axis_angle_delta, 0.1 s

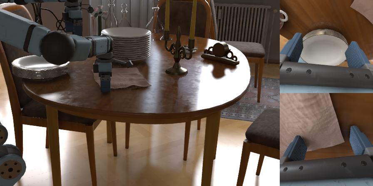R 584 -342 795, -1 -2 -100, -44 -90 2, 94. L 589 -8 959, 0 0 -100, 0 -100 0, 94. Camera -72 -1656 1315, 50 79 -35, 85 -53 2

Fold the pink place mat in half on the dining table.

right position: 0.0 -0.1 1.2; rotation: -0.93 0.36 0.00 0.7
left position: 0.0 0.0 0.0
